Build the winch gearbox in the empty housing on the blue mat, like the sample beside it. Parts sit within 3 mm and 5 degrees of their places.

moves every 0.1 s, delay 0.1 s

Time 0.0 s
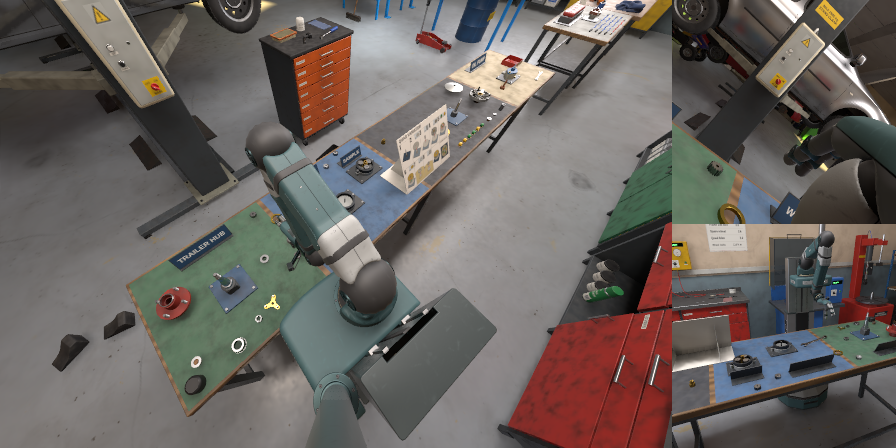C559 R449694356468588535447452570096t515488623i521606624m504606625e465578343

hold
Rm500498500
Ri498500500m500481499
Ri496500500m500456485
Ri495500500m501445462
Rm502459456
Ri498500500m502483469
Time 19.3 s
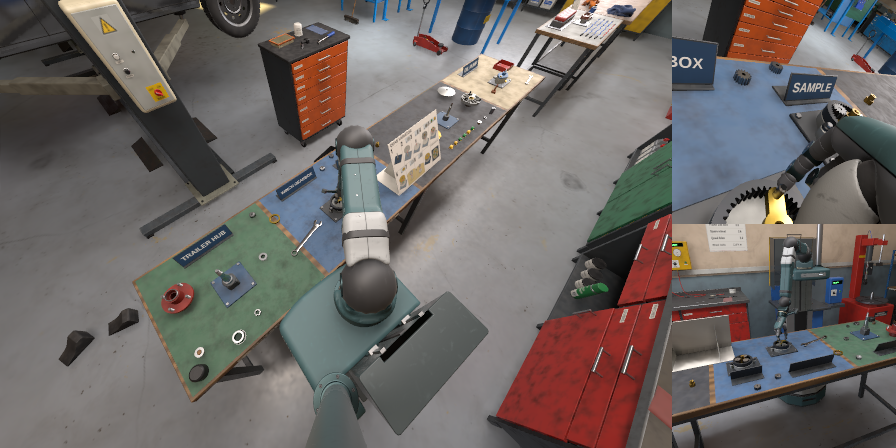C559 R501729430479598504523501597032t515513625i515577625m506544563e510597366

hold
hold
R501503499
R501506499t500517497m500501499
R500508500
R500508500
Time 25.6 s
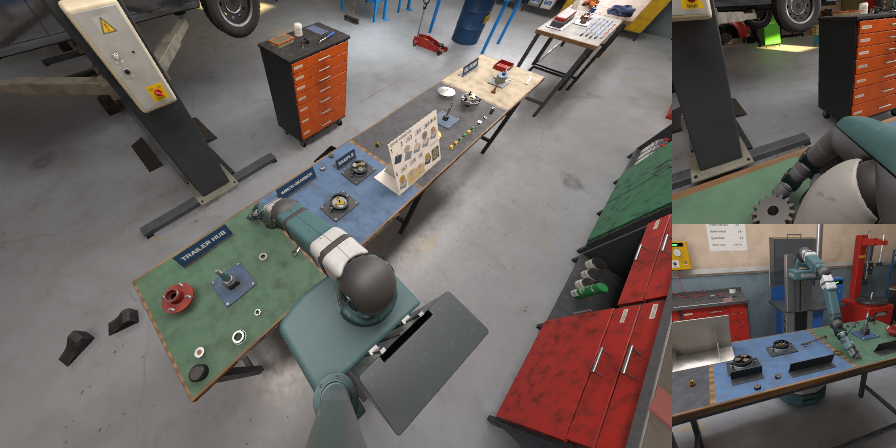C559 R389746414429571504502496600017t515523624i516565625m506544573e462641344

R500491500t501510498i501491498m500500497
R500488500t501507499i500494499m500500497
R500487500i500493498m500500497
R500487500t501509498i501491497m500500497
R500492500t501511498i501489497m500500497
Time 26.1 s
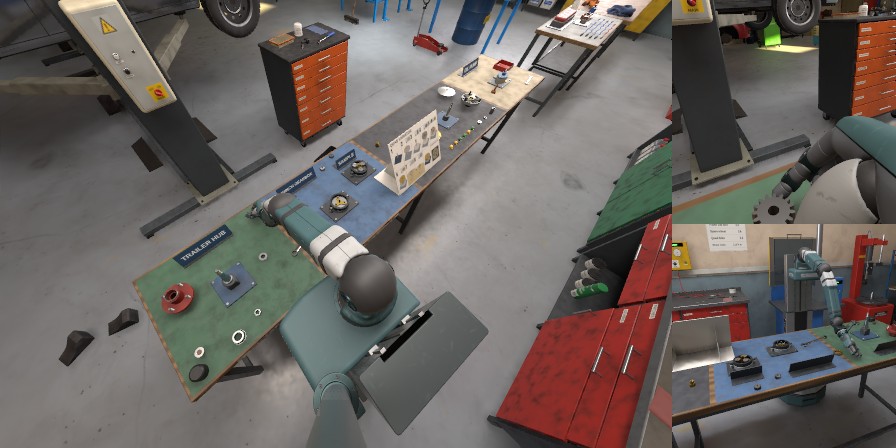C559 R389742414429571504502496600017t515523624i515565626m507544568e460635345

Rt501513497i501489497m500500497
Rt502514497i502487497m500500497
Rt502516497i503485496m500501498
R501498500t502516496i503484495
R506492501500501500500m500501499
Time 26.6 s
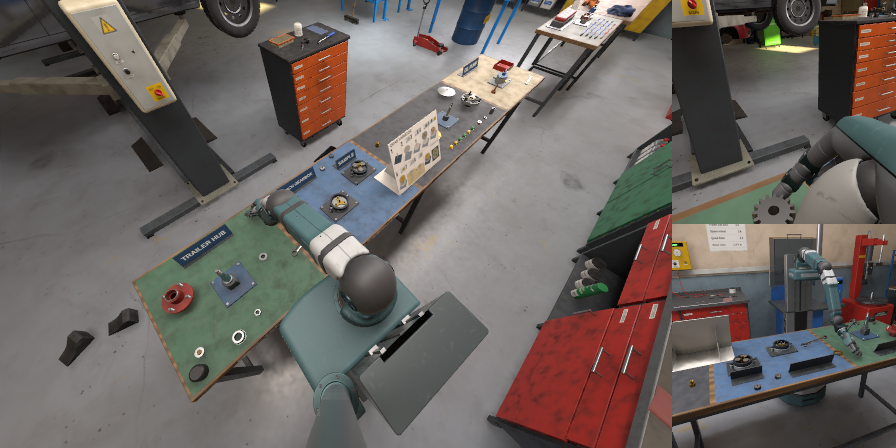C559 R389740414429571504502496600016t516524624i516565626m507544563e460633346

R515486503500502500500
R529484505499504500500
R542484508499506500500
R548484509500507500500
R549485509500507500500
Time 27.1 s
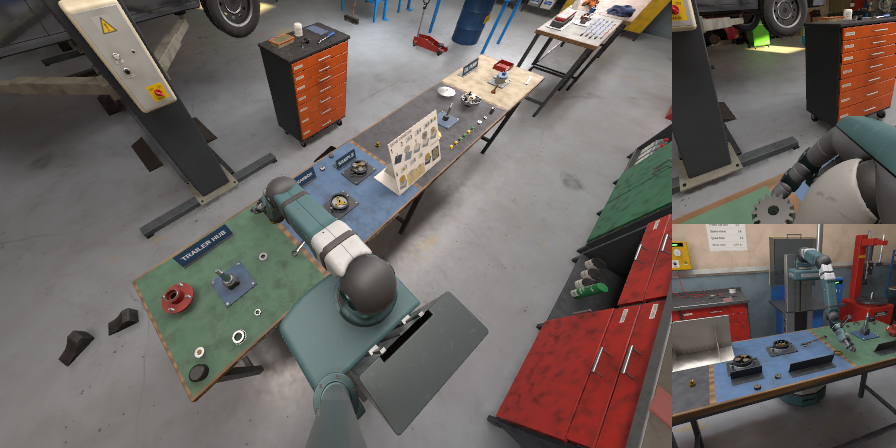C559 R400733416430571508508497600016t516524624i516565625m507545563e463622350

R550487509500508500500
R551489510499508499500
R552492510499508499500
R552494510500509500500
R552496509500509500500
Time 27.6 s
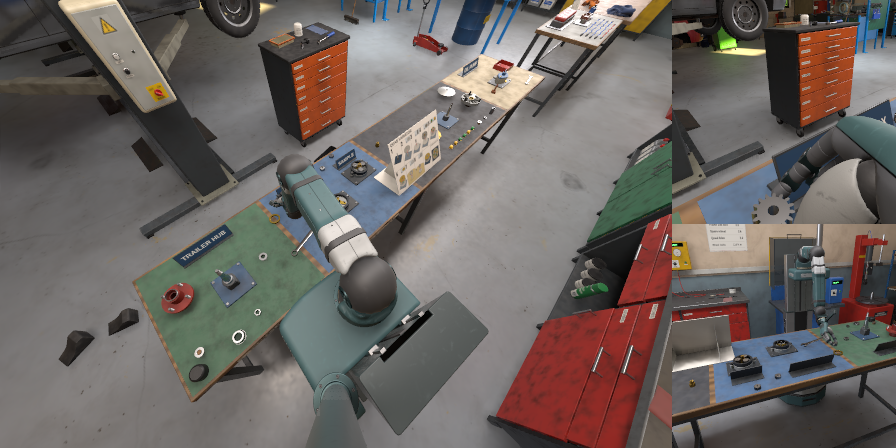C559 R427727421432571518523497597016t516524624i516565625m507545563e473610357

R552497510500509500500
R553499510500509500500
R553500510500510500500
R552501510499510500500
R552501510500510499500
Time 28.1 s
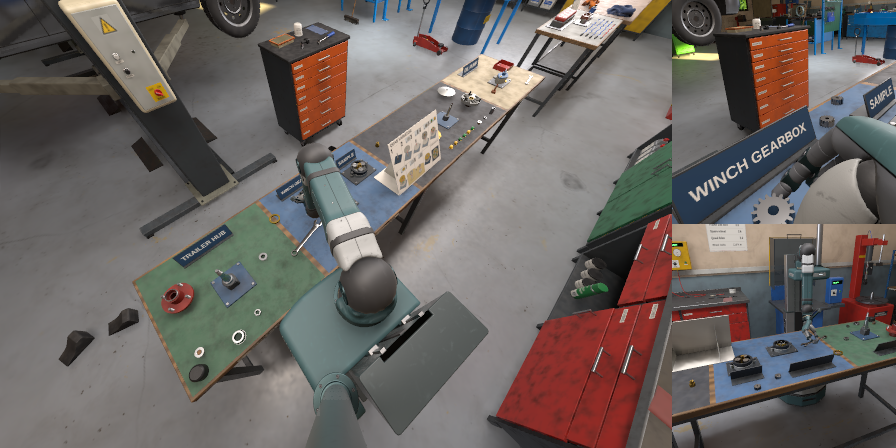C559 R454726427436571529539497592016t516524624i516565625m507545563e486606363

R553501510500510499500
R554501510500510499500
R553502510500510500500
R552502509500510500500
R552503509500510500500
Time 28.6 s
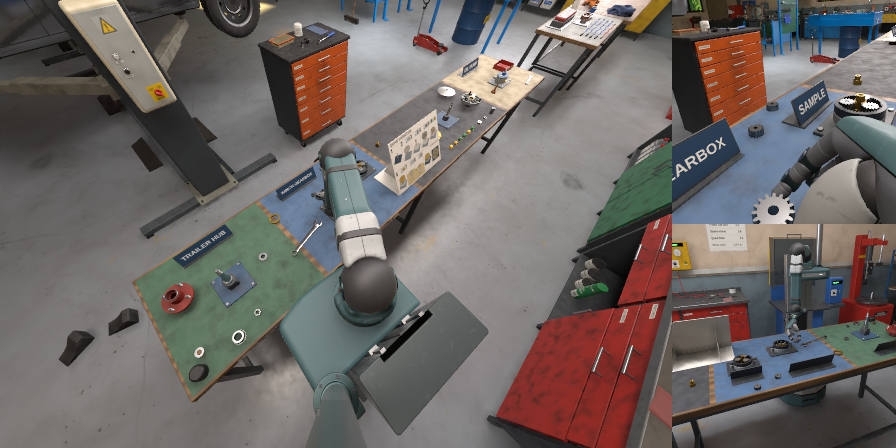C559 R481726432442572540554497584016t516524624i516565625m507545563e501606367

R549504509500509500500
R536508507500507500500
R522511504
R510508501500502499500
hold
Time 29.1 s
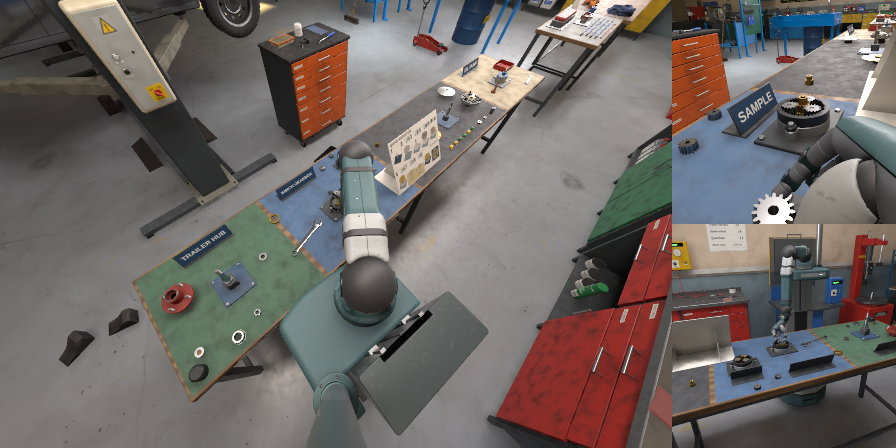C559 R501730436448571547565497576016t516524624i516565625m507545563e512610368

hold
hold
R500503500499500499500
R500505499498499499500
R500505499
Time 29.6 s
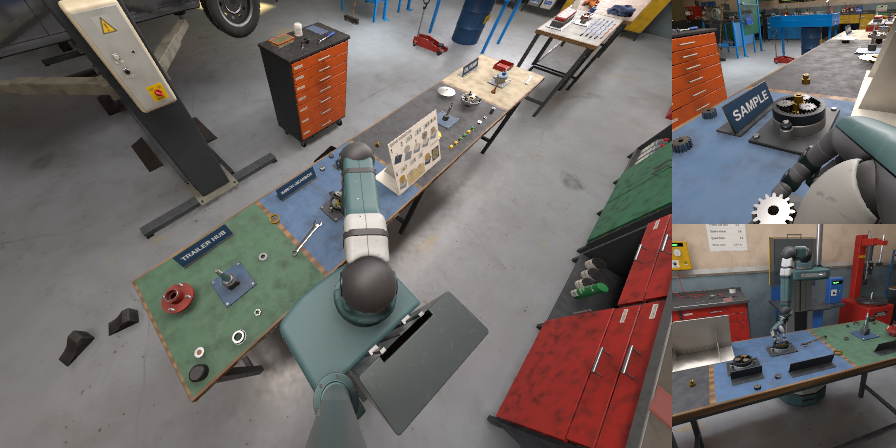C559 R502731436449572547565497576016t516524624i516565625m507545563e513610368

R500504500
R499503500
R499502499
R497501498
R495500497500499500500
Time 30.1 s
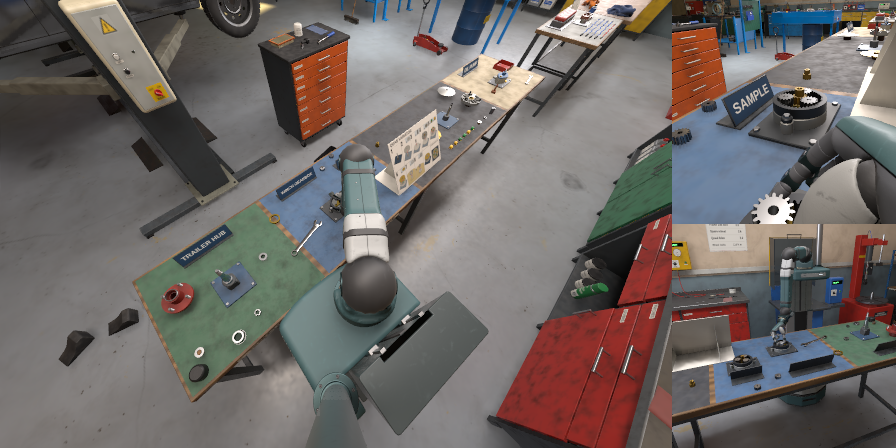C559 R502733436449573546565498576016t516524624i516565625m507545563e513612368

R494500497
R495500496500499500500
R495500495500499500500t503513497i501488496
R495500495500499500500t502508498i500492498
R496500495t501507499i500494499
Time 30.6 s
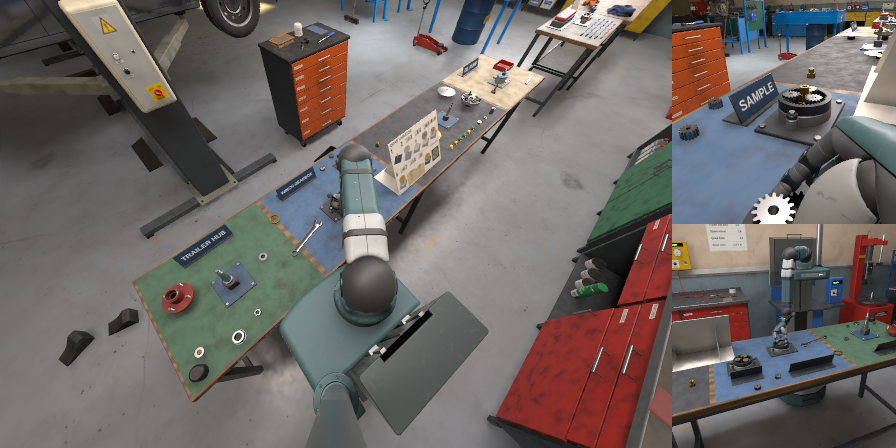C559 R499733434448573545564498577016t516524624i516565625m507545563e511612368

R497500494500499500500
R498500495i501493498m500500501
R498500497i501492498
R499501499
R500502500
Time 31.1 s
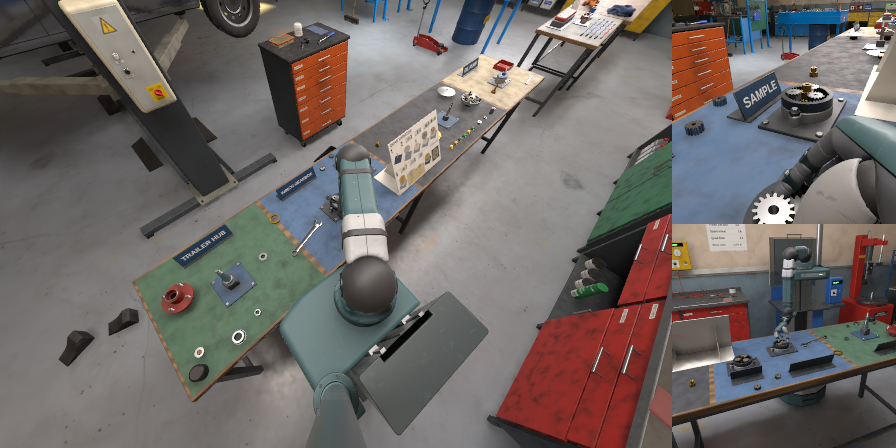C559 R498734431448573544563498578017t517524625i515566626m507545563e510611368

R500502500
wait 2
R500500500
hold
Rt499507498
Rt499505499i501494499
